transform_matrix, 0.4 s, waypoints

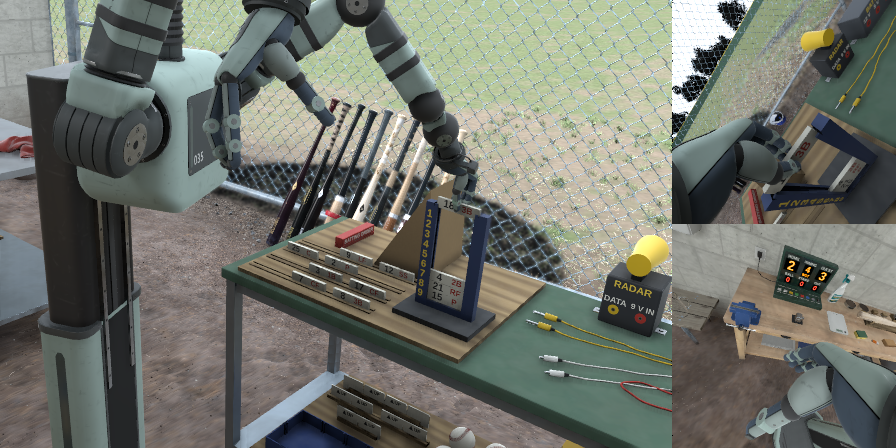R 398 -425 601, 48 -6 -88, -70 -63 -34, 81, tips 13 -10 103, 18 89 104, 3 90 105, -11 90 102. L 530 384 278, -4 1 -100, -48 -88 1, 4, tips 13 -31 105, 18 -48 106, 4 -47 105, -11 -45 102. Base. Camera 599 -1021 766, -22 90 -37, 96 26 7
right matrix: 0.535 -0.698 0.476 0.398 -0.772 -0.633 -0.060 -0.425 0.343 -0.335 -0.877 0.601; gripper: 0.081; thumb: 0.013 -0.010 0.103; index: 0.018 0.089 0.104; middle: 0.003 0.090 0.105; ring: -0.011 0.090 0.102
left matrix: 0.875 -0.482 -0.035 0.530 -0.482 -0.876 0.011 0.384 -0.036 0.007 -0.999 0.278; gripper: 0.004; thumb: 0.013 -0.031 0.105; index: 0.018 -0.048 0.106; middle: 0.004 -0.047 0.105; ring: -0.011 -0.045 0.102
base: 0.000 0.000 0.000

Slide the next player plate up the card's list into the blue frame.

right matrix: 0.535 -0.697 0.477 0.398 -0.772 -0.633 -0.060 -0.425 0.344 -0.336 -0.877 0.601
left matrix: 0.876 -0.482 -0.005 0.530 -0.482 -0.876 0.005 0.384 -0.006 -0.002 -1.000 0.273; gripper: 0.000; thumb: 0.011 -0.041 0.101; index: 0.017 -0.041 0.103; middle: 0.004 -0.044 0.104; ring: -0.010 -0.044 0.102
